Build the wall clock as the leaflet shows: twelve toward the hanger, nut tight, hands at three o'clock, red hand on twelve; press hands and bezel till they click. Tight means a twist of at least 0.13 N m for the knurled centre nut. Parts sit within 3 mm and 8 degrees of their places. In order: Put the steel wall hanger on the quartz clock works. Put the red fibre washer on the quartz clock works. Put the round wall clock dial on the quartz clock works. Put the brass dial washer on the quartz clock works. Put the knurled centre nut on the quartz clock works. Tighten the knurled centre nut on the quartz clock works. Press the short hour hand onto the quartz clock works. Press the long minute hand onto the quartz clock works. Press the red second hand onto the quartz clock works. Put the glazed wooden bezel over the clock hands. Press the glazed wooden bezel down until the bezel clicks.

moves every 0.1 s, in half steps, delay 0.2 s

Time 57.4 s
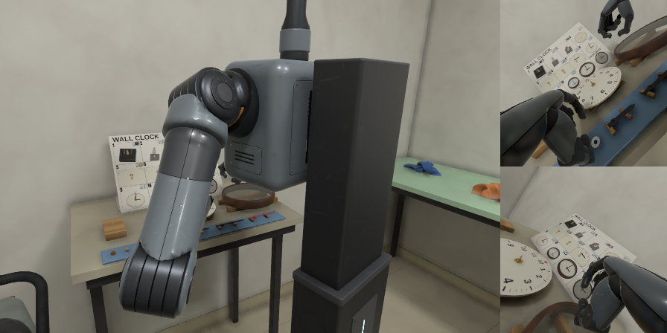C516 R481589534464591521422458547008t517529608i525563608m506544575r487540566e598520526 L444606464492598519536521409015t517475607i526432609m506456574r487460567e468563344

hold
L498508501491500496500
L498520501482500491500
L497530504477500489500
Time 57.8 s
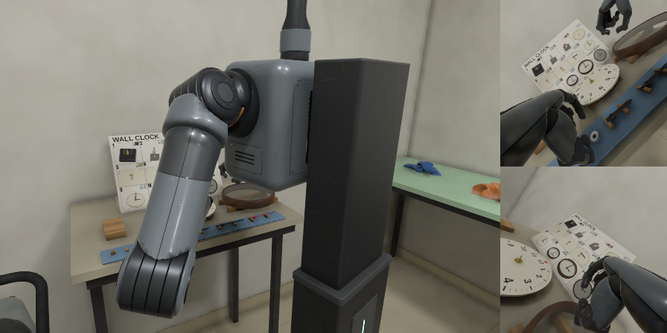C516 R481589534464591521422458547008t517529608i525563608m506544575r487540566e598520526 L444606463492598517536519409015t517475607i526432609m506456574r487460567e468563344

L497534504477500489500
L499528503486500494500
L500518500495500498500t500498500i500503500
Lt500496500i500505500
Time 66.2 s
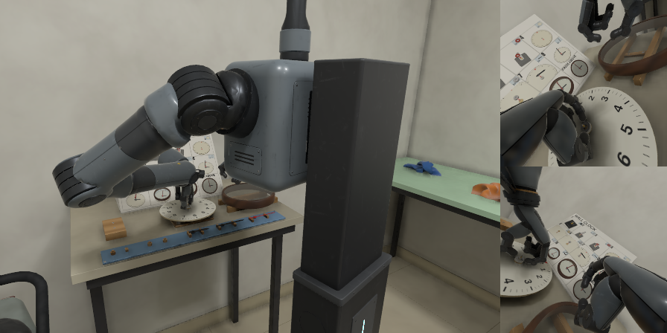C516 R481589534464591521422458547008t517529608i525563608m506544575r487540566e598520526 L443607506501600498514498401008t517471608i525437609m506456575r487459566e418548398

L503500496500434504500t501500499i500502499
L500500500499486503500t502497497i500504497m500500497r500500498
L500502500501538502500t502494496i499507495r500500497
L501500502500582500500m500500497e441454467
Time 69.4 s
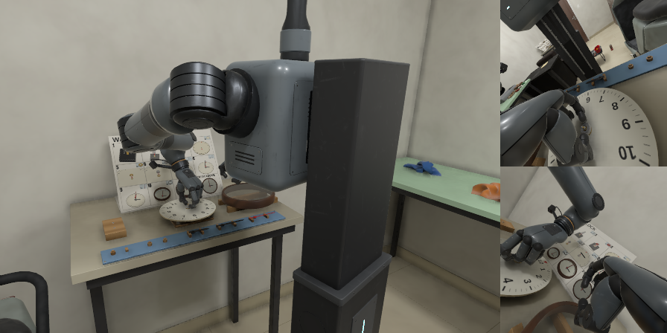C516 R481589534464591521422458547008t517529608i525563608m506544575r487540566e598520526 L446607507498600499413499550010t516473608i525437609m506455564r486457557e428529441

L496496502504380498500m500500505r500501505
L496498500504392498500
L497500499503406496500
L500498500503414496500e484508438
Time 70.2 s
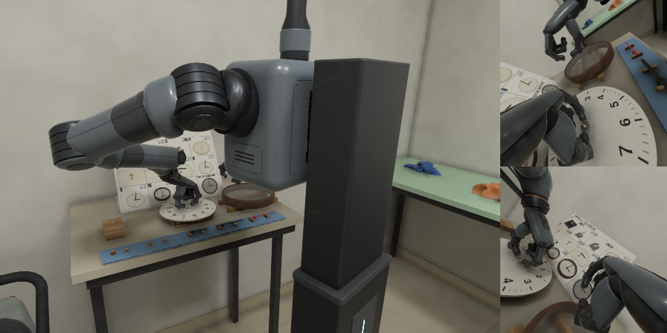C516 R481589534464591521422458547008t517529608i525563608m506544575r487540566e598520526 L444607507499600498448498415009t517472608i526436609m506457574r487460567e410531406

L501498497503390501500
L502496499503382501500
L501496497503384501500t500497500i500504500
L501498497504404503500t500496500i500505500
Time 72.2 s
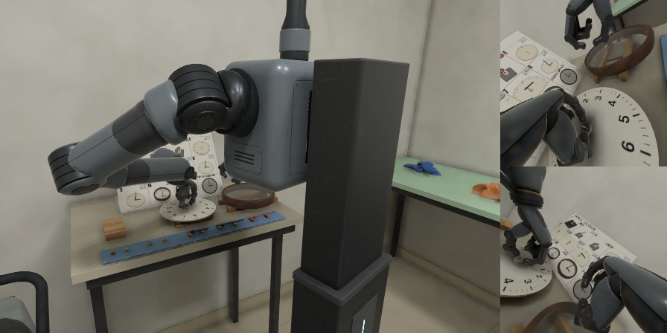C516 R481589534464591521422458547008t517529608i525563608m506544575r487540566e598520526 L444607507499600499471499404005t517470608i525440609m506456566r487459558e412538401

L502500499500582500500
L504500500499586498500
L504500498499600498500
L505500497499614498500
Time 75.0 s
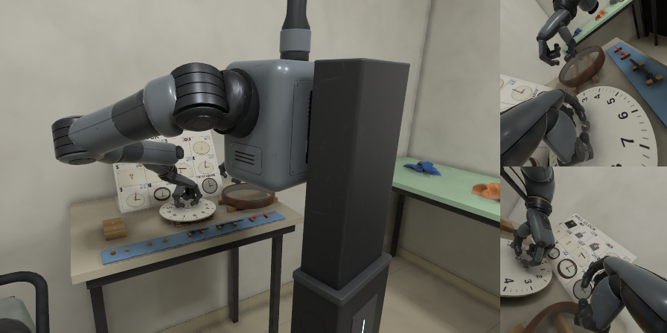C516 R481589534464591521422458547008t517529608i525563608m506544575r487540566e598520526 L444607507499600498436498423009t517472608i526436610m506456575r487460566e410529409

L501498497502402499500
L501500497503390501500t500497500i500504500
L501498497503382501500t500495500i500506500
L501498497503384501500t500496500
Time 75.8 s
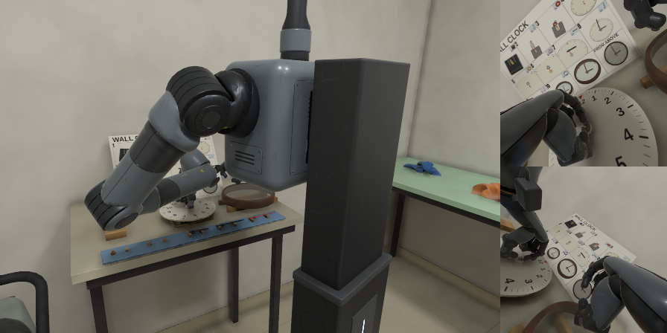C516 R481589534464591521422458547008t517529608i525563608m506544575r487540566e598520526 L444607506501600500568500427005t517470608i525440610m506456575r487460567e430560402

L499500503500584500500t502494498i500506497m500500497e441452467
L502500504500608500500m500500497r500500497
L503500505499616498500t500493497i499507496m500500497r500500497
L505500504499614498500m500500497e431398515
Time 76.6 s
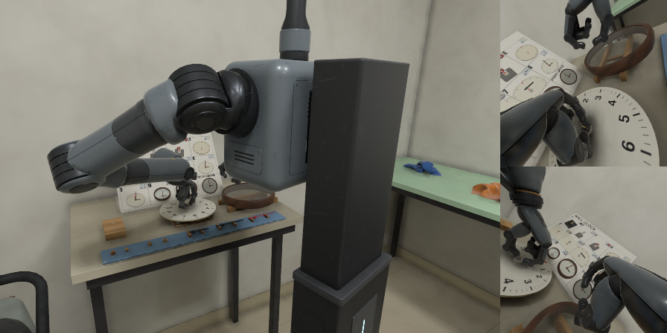C516 R481589534464591521422458547008t517529608i525563608m506544575r487540566e598520526 L444607507499600499471499404005t517470607i525441609m506456568r487460561e412537401

L502498499499580498500
L504498498499584498500
L504498498499598498500m500499498r500499499
L505498497497612499500
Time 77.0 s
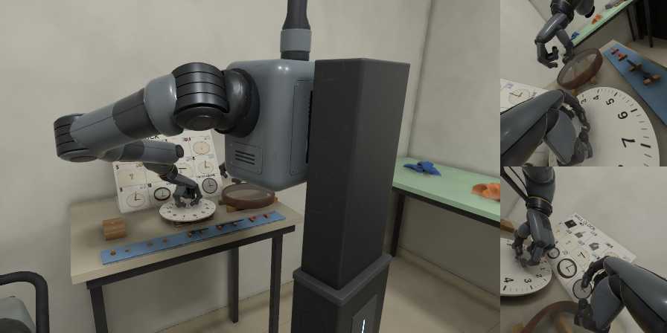C516 R481589534464591521422458547008t517529608i525563608m506544575r487540566e598520526 L444607508499600500423499437005t517470607i525440609m506456565r487459558e410527413

L505500497498618501500
L504500495498620501500
L504498494498620501500e577488593
L501498493498620501500
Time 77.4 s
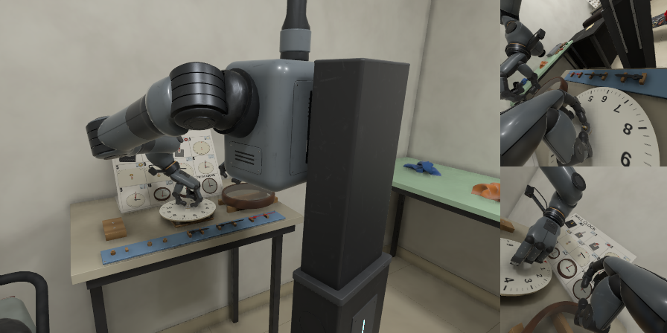C516 R481589534464591521422458547008t517529608i525563608m506544575r487540566e598520526 L446607507499600500401499510005t517470607i525440609m506455563r487458557e420530431

L501498493498620501500
L499498494498616501500e548486541
L499500494498594501500
L498500496500564500500t501495498i499505497
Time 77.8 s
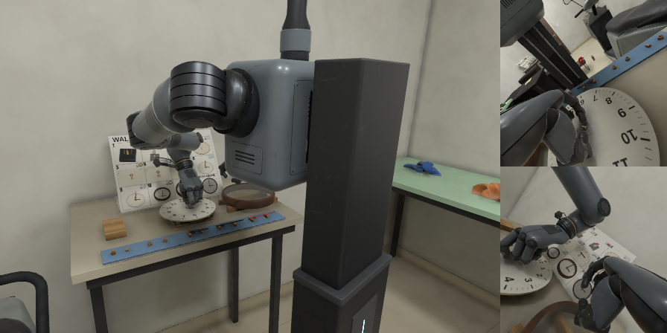C516 R481589534464591521422458547008t517529608i525563608m506544575r487540566e598520526 L446607506499600500446499584006t517470607i525440609m506455563r486458557e435528448

L499500498500512500500t501498499i500502499
L500500500500462500500t500501500i500499500
L499500503500418500500t500502500i500498500e487504488
L500500504500392500500t500502500i500497500
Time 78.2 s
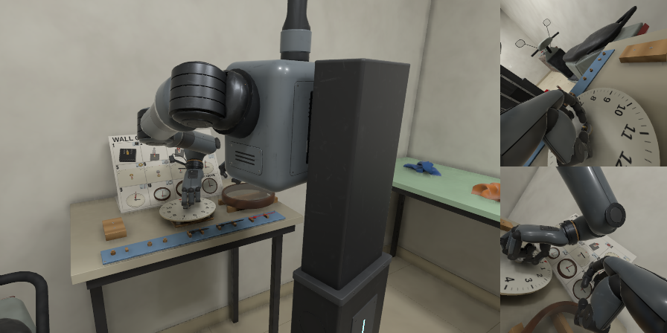C516 R481589534464591521422458547008t517529608i525563608m506544575r487540566e598520526 L446607506499600500488500599006t517470607i525441609m506455563r486458557e438526451

L500500504502380499500t500502500i500496500m500500502r500501502
L500500504502378499500t501500500m500501506r500501505e426512430
L496498505502376499500m500500506r500502506
L497498504501378497500m500500506r500501506e423506402
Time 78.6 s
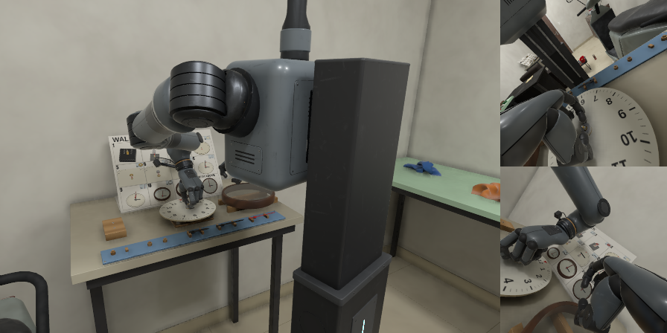C516 R481589534464591521422458547008t517529608i525563608m506544575r487540566e598520526 L446607507498600500427499568009t516472607i525438609m506455563r487458557e432528445

L496498502503378496500m500500506r500501505
L496498502503380496500
L496498500503392496500m500501504r500500502e456486413
L497498499504406498500m500500502
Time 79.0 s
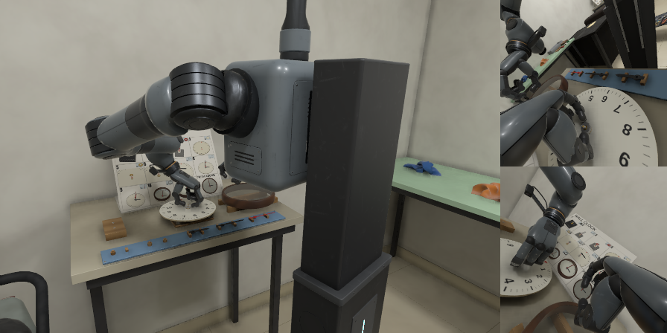C516 R481589534464591521422458547008t517529608i525563608m506544575r487540566e598520526 L445607507498600499401498485009t517472607i525436609m506456571r487460564e417529425

L499498498504416498500r500500501e482504438
L502500499503418496500e497538437
L502498499503418496500
L501498497504416498500
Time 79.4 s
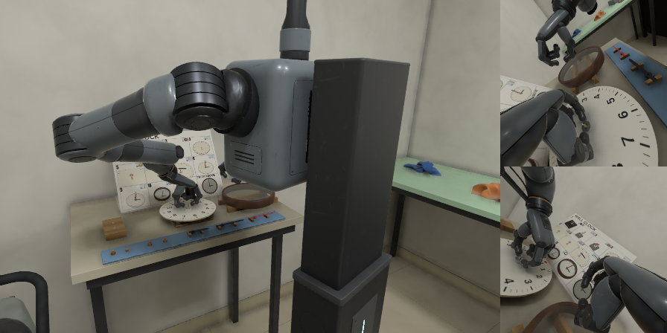C516 R481589534464591521422458547008t517529608i525563608m506544575r487540566e598520526 L444607507498600498435498424009t517472607i525436609m506456575r487460566e410528410

L503498496503404501500
L503498496503390501500
L501498497503382501500
L499498498503384501500t500498501i500503500
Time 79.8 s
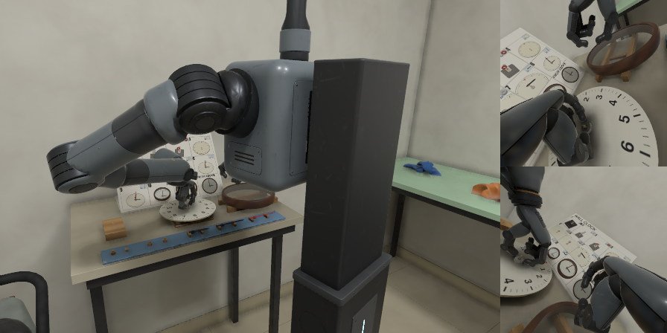C516 R481589534464591521422458547008t517529608i525563608m506544575r487540566e598520526 L444608507500600498493498400009t517472607i525436609m506456575r487460567e414542399

L501498497503402501500t500495501i500505500
L501498497503428501500
L501500497501460502500t500501500i500505500
Lt501501499i500501499
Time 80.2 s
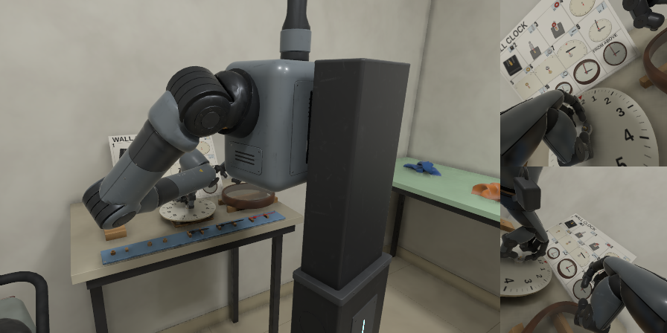C516 R481589534464591521422458547008t517529608i525563608m506544575r487540566e598520526 L443607506501600500567499426007t517470608i525438609m506456575r487460567e430560402

Lt501498498i500504498m500500498r500500499
L500500500t501494497i500506496m500500497r500500497
L500498500500504500500t501492497i500507496
L500500500500524500500t501488495i499511494m500500497r500500497e478484487
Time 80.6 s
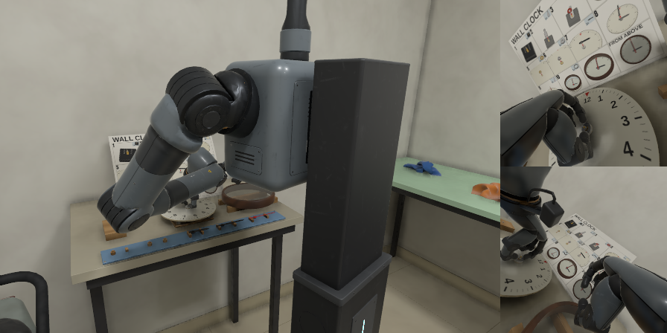C516 R481589534464591521422458547008t517529608i525563608m506544575r487540566e598520526 L444607506500600500579500439006t517471608i525441609m506456575r487460567e434562404

L499500503500552500500t502487494i499512493m500500497r500500497
L500500504500584500500t502486493i499513492m500500497r500500497
L500500504500606500500t503485493m500500497r500500497e427432467
L502500504499616498500t504484493i499515492m500500497r500500497
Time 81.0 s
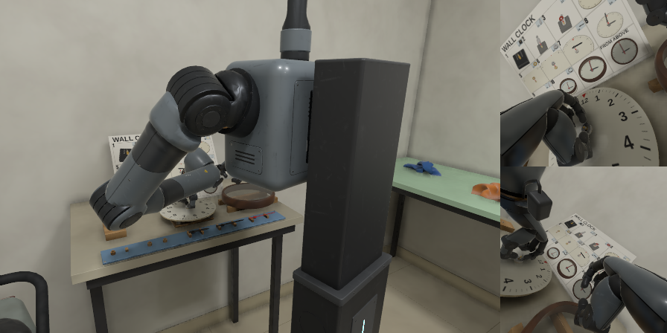C516 R481589534464591521422458547008t517529608i525563608m506544575r487540566e598520526 L444607506500600500566500425005t516470608i525441609m506456571r487460563e429559402

L502500504499614498500i499515491m500500497
L503500501501602497500m500500497r500499498
L503500501501586497500
L501500502499578498500m500500497r500499498
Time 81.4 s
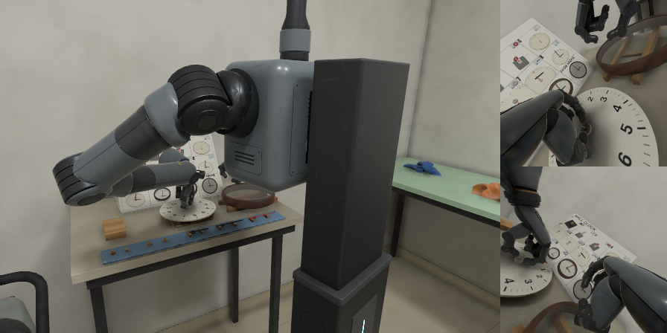C516 R481589534464591521422458547008t517529608i525563608m506544575r487540566e598520526 L444607507499600499491499400005t516470608i525441609m506456567r487460559e415543399

L500500500499578498500
L502500499499580498500
L502500499499582498500m500499500r500498499
L504500498499594498500
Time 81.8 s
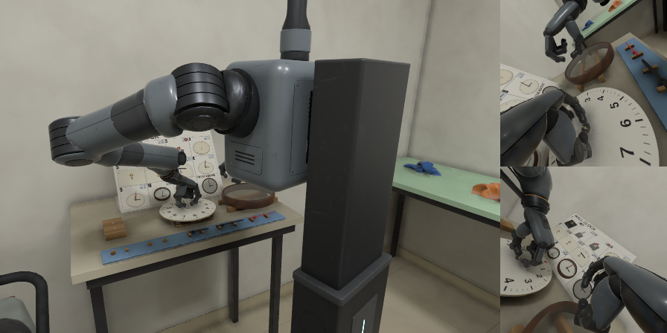C516 R481589534464591521422458547008t517529608i525563608m506544575r487540566e598520526 L444607508499600499435499424005t516470608i525441609m506456564r487459557e409527410

L504500498497610499500
L505500497498620501500
L504500495500622500500e570496601
L504500494497620499500
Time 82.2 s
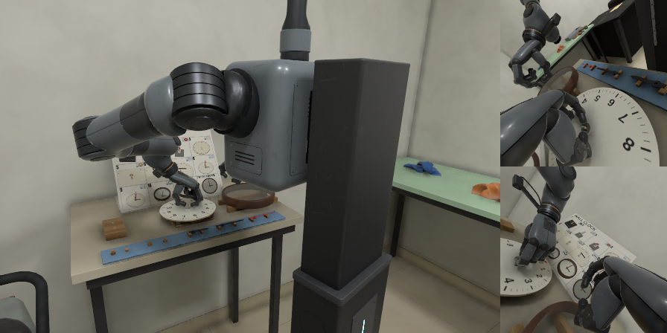C516 R481589534464591521422458547008t517529608i525563608m506544575r487540566e598520526 L445607507499600500401499483005t516470608i525441609m506455564r486457556e416529425

L502500495498620501500
L501500493498622501500e572486567
L501500493498620501500
L499500494496600502500
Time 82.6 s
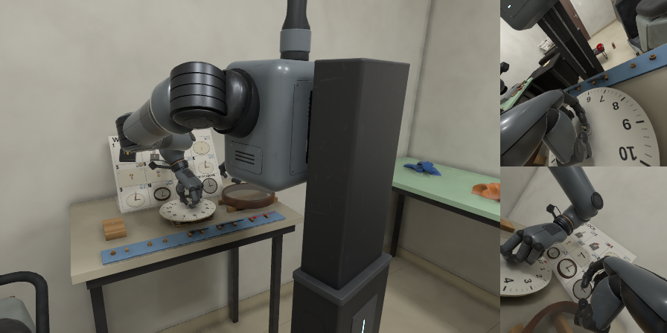C516 R481589534464591521422458547008t517529608i525563608m506544575r487540566e598520526 L446607507499600501425499566005t515470608i525441609m506455564r486457556e431528444

L498498496499572503500t504486493i499513492
L499498498501524502500t502494498i500506497
L499500498500472500500t499500500i500499500e496496500
L501500502500426500500t500501500
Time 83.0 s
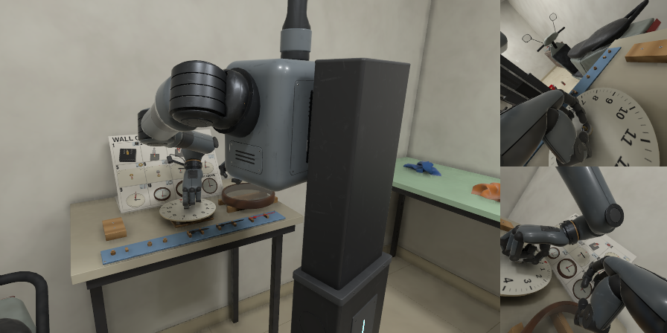C516 R481589534464591521422458547008t517529608i525563608m506544575r487540566e598520526 L446607506499600500489500599005t516470608i525441609m506455564r486457556e439526450

L500500504500396500500t500502500i500497500
L500500504499380498500t500504500i500497500
L497500504501378497500t501502500i501496500m500501504r500502504e431510439
L497500504502378499500m500502507r500501505
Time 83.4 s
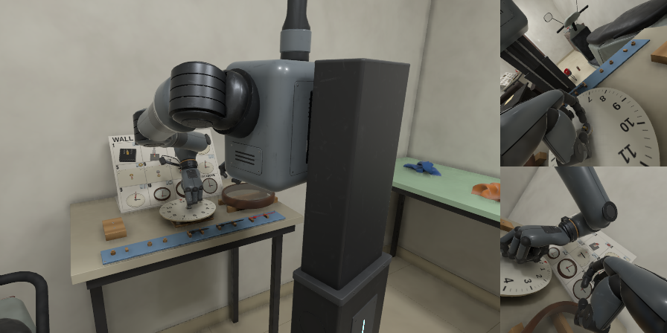C516 R481589534464591521422458547008t517529608i525563608m506544575r487540566e598520526 L446607506498600500447499585006t515470608i525440609m506455564r486457556e436527448

L496498502502378499500m500502507r500501505
L496498502501378497500t501499500m500500506r500501506e429502395
L495498503503380496500m500499505r500501505
L496500500504392498500r500501504
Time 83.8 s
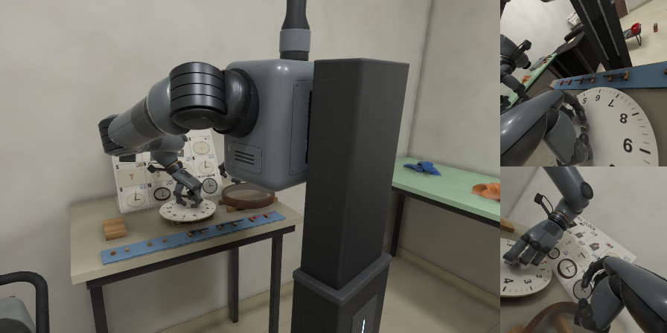C516 R481589534464591521422458547008t517529608i525563608m506544575r487540566e598520526 L445607507498600499401498511009t516472608i525436609m506457570r487458561e421529432

L497500499502406499500
L499498498502414499500r500500501e478496439
L502498499504416498500r500500501e492526437
L503500496504420498500
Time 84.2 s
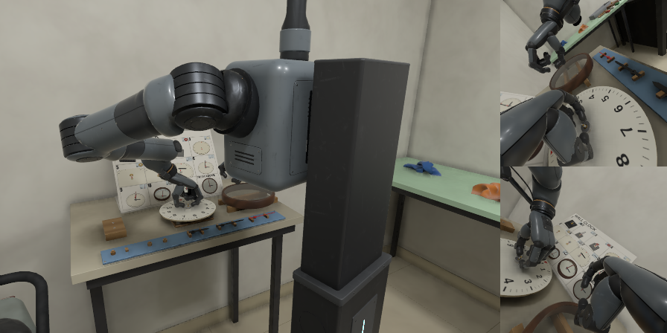C516 R481589534464591521422458547008t517529608i525563608m506544575r487540566e598520526 L444607507498600498422497437009t517472608i526436609m506456575r487460566e411527414

L501498497504418498500
L501500497504406498500
L501500497503394501500
L500498496503384501500
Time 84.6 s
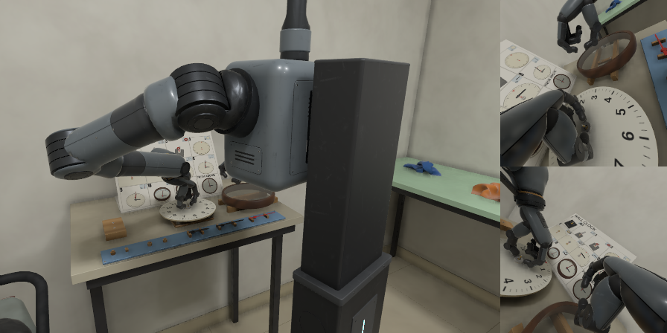C516 R481589534464591521422458547008t517529608i525563608m506544575r487540566e598520526 L443607507500600498472498404009t517471608i526436609m506456575r487460567e411536402

L501498497503382501500t500499499i500502499
L501500497504398503500t500496499i499506499
L503498496502422504500
L501498497501454502500t500501500i499505500
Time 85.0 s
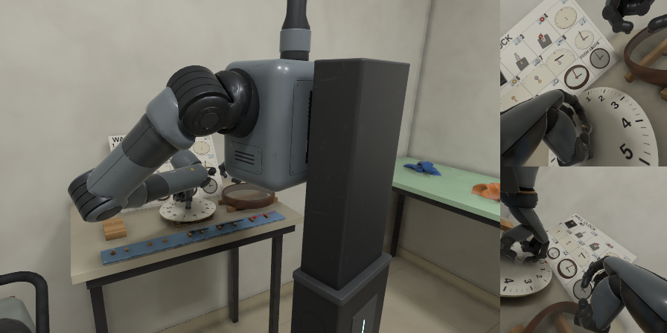C516 R481589534464591521422458547008t517529608i525563608m506544575r487540566e598520526 L443607506501600499551499414009t517471608i525436609m506456575r487460567e425556399

Lt501501500i500501500e509504513
Lt502495497i500506496m500500498r500500498
Lt502488495i499510494m500500497r500500497
Lt502485493i499512492
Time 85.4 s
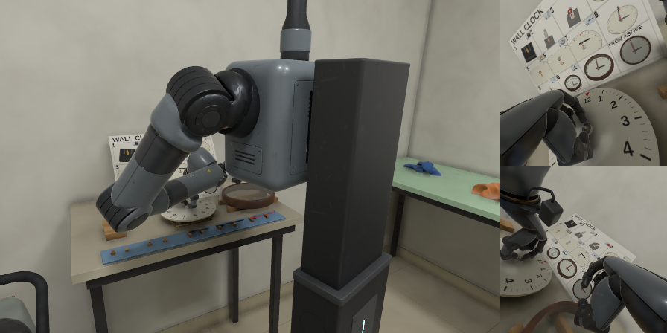C516 R481589534464591521422458547008t517529608i525563608m506544575r487540566e598520526 L444607506500600501579500438006t517471608i525441609m506456575r487460567e433562404

Lt502487494i499508496m500500497r500500497
L499500503500502500500t502485494i499510495m500500497r500500497
L499500503500522500500i499511495m500500497
L499500503500534500500t502484493i499511494m500500497r500500497
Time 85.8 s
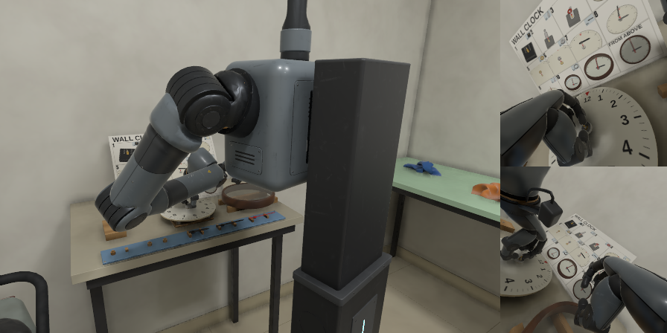C516 R481589534464591521422458547008t517529608i525563608m506544575r487540566e598520526 L444607505500600500579501438001t517468607i525446606m506456572r487459564e433562404

L499502503500522500500m500500497
Li499511493m500500497r500500497
Lm500500497r500499497
L501500502m500500497
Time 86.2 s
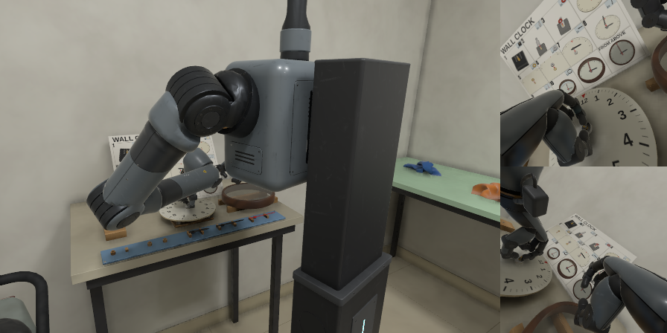C516 R481589534464591521422458547008t517529608i525563608m506544575r487540566e598520526 L444607506500600500568501427001t517468608i525446607m506456568r487459560e430560402

hold
Lm500499498r500499499
Lr500499499
hold
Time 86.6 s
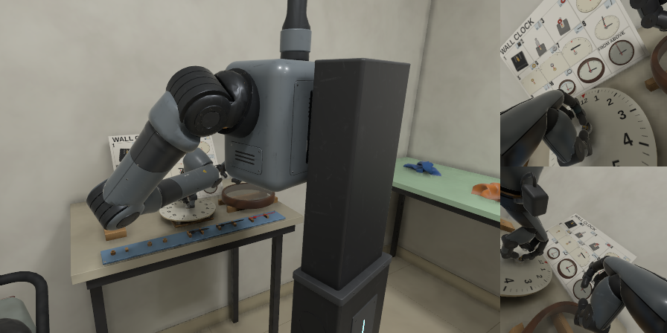C516 R481589534464591521422458547008t517529608i525563608m506544575r487540566e598520526 L444607506500600500568500427001t517468608i525446608m506456564r487459557e430560402

Lt501490495i499508495
L499500503t500497499i500502499
L500502504t500501500i500499500r500501501
L500504504t500502500i500498500
L499506503t501502500i500497500
L498506501t501503500i501496500
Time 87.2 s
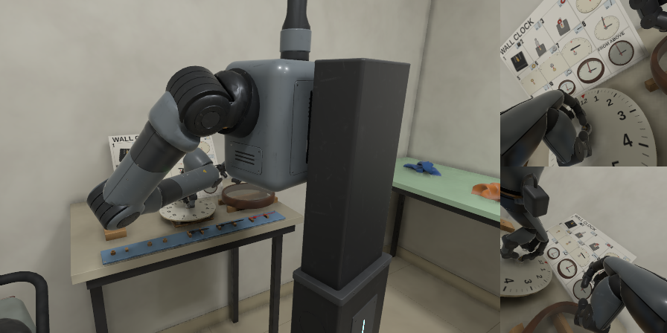C516 R481589534464591521422458547008t517529608i525563608m506544575r487540566e598520526 L444607506500600501568501427002t516469608i525446607m506455563r487458557e430560402

Lt501506500i501492501m500501503r500500502
Lt501498500i500503502m500501512r500501510
Lt500499500i500503502
Lt500500499i500503501m500500508
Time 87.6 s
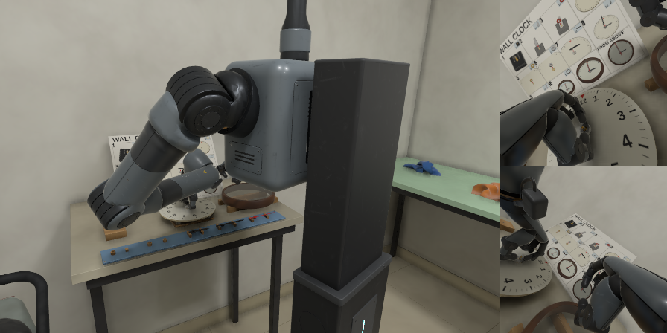C516 R481589534464591521422458547008t517529608i525563608m506544575r487540566e598520526 L444608506500600501568501427009t517473608i525441607m506455565r487459558e430560402

Lt500499499r500500502
Lt501492497i500505497m500500499r500500498
Lt501486495i499510494m500500497r500500497
Lt502484493i499513492
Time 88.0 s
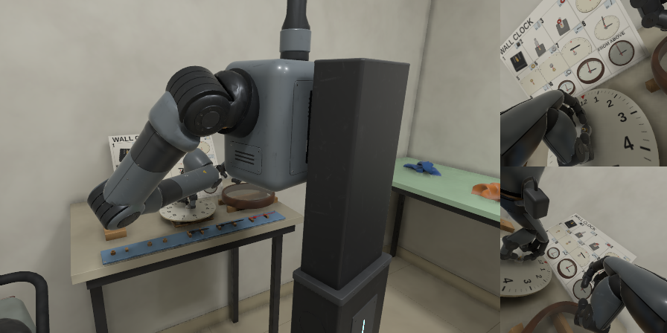C516 R481589534464591521422458547008t517529608i525563608m506544575r487540566e598520526 L444607507500600501568501427007t517473608i525443608m506456575r487460567e430560402

Li499509495m500500497r500500497
Lt502485493i499511494m500500497r500500497
Lm500500497
Lt502485493m500500497r500500497
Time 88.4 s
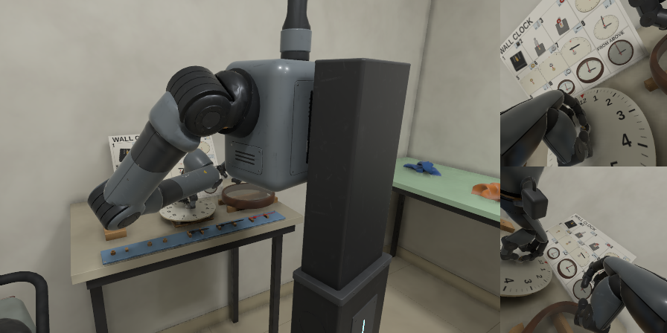C516 R481589534464591521422458547008t517529608i525563608m506544575r487540566e598520526 L444607506500600501568501427001t517469607i525446607m506456571r487460563e430560402

Lm500500497
L498500501i499511493m500500497r500500497
Lm500500497r500499497
Lm500500497
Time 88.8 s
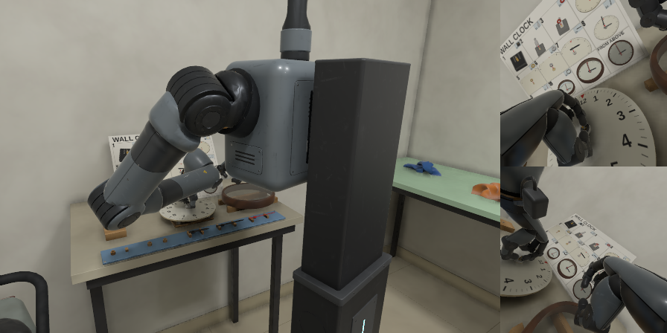C516 R481589534464591521422458547008t517529608i525563608m506544575r487540566e598520526 L444607506500600501568501427001t517469608i525447607m506456567r487460560e430560402

hold
L500500500m500499498r500499499
Lr500499499
Lr500499499
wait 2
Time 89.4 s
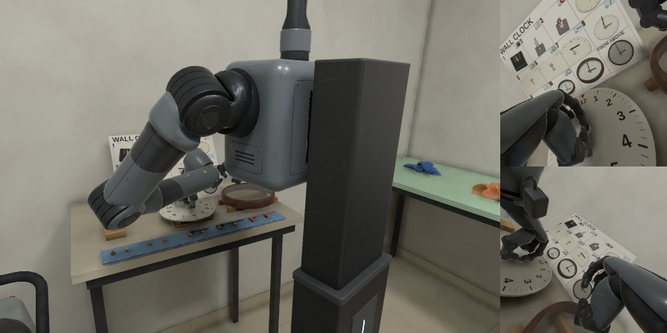C516 R481589534464591521422458547008t517529608i525563608m506544575r487540566e598520526 L444607506500600500568501427002t517469608i525447607m506455563r486458557e430560402

Lt501492497i500506497
Lt500501500i500501500
Li500499500
Lt500502500i500498500
Lt500503500i500497500
Lt500504500i500496500
Lt500505500i501490501m500501505r500502504
Lt500502500m500500506r500503506
Lm500500506r500503507
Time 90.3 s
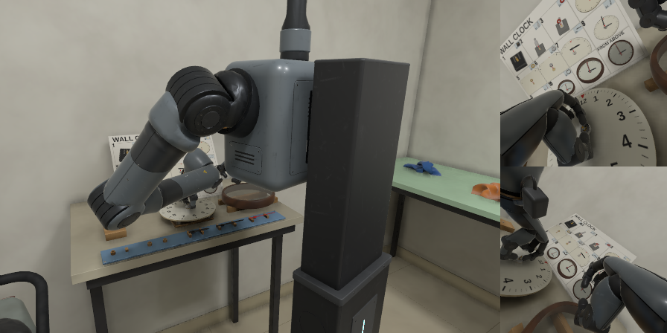C516 R481589534464591521422458547008t517529608i525563608m506544575r487540566e598520526 L444607506500600500568501427006t517472608i525444607m506455563r486457556e430560402

Lt500499500i500497501m500500506r500501506
Lm500501505r500499505
Lm500501505r500499503
Lt500499500
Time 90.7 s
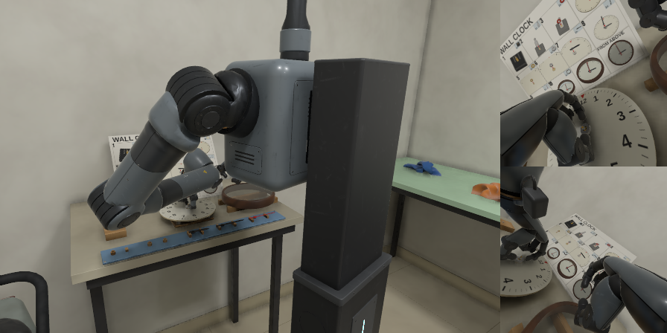C516 R481589534464591521422458547008t517529608i525563608m506544575r487540566e598520526 L444607506500600500568501427012t517474608i526435609m506455570r487461563e430560402

hold
hold
L498502501t500499499i500502499
L496504500497498499500t501495498i500505498m500500498r500500499
L497504499t500495500i500505500m500499500r500500501
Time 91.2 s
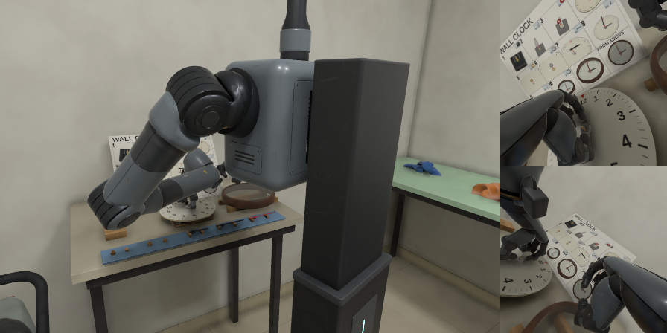C516 R481589534464591521422458547008t517529608i525563608m506544575r487540566e598520526 L444607506500600500568501427011t517473608i526435609m506456575r487460566e430560402

Li500504501m500500501
Lt500502501i500504501m500500501r500500501
Lt500503500i500505500
Lt501498499i500503498m500500499r500500499
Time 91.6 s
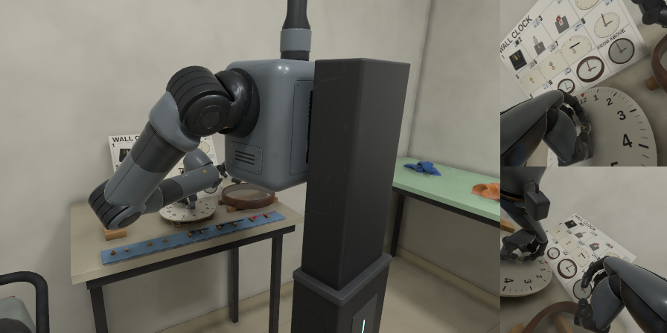C516 R481589534464591521422458547008t517529608i525563608m506544575r487540566e598520526 L444608506500600499569499427005t517470608i525440609m506456575r487460567e430560402

Lt500496498m500500498r500500498
Lt501494498i500502498m500500497r500500497
Lt500495499m500500497
Lt500496499
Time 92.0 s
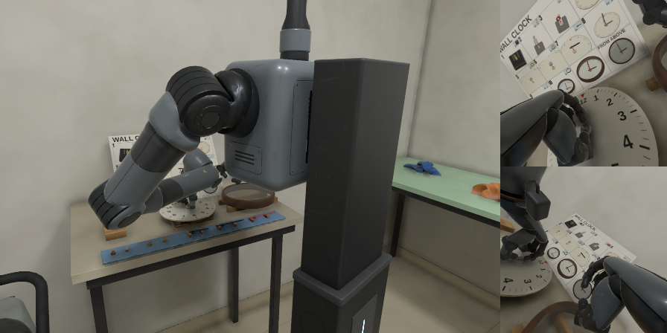C516 R481589534464591521422458547008t517529608i525563608m506544575r487540566e598520526 L444608506500600499569499427006t517471607i525441609m506456574r487460566e430560402

Lr500500499
L498502501500504500500
L499502503500524500500
L499502503500548500500
L499502503500580500500e446450474
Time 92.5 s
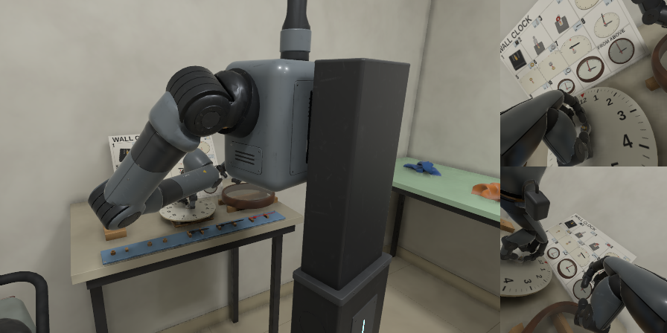C516 R481589534464591521422458547008t517529608i525563608m506544575r487540566e598520526 L444608506500600499568499426006t517470607i525441609m506456571r487460564e430560402

L500502504499604498500
L500502504499608498500
L500502504501602497500
L502502504501594497500
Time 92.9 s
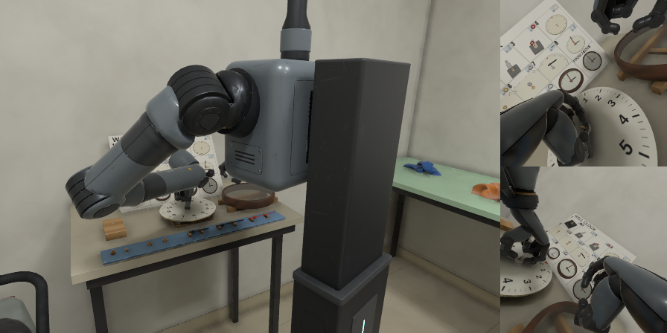C516 R481589534464591521422458547008t517529608i525563608m506544575r487540566e598520526 L444608507499600498520499402006t517470607i525441608m506456571r487460563e420550398

L499502503501584497500
L499502503499580498500
L499502503499582498500
L503502501499584498500t500495499i500505498m500500499r500499499
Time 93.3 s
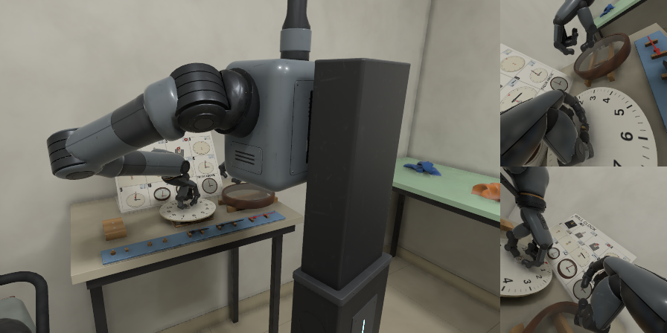C516 R481589534464591522422458547008t517529608i525563608m506544575r487540566e598520526 L444608507499600499453499412006t518471607i525440609m506456571r487460563e410532406

L505502497499588498500t500497499
L506502495499600498500
L504502495499608498500t500496498m500500499
L504502495499604498500e559498593
